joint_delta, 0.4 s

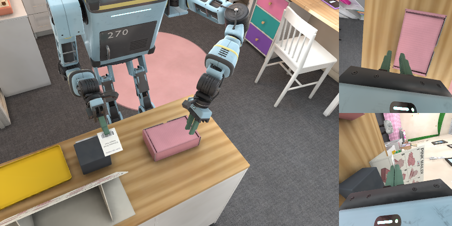R joints 7 5 -5 133 -5 -45 -82, 481 -239 168, 96 1 -27, 27 1 96, 0. L joints 117 25 -117 84 102 -44 -38, 581 77 144, 19 -34 -92, -98 1 -20, 22. Torso joints 454. Base. Camera 1114 -348 1034, -55 33 -77, 44 90 7

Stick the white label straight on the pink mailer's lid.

R527421363480312450562499 L498499500499500501500500 B500500500
